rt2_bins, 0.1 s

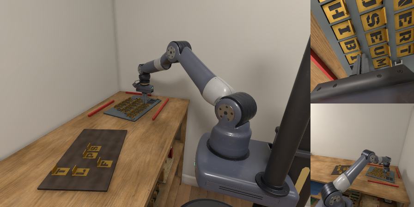R 571 -373 26, 0 -1 -100, 99 -14 0, 2. Base. Camera 162 636 468, 29 -88 -39, -95 -32 1

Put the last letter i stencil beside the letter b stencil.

0 128 128 128 128 128 128 216 128 128 128
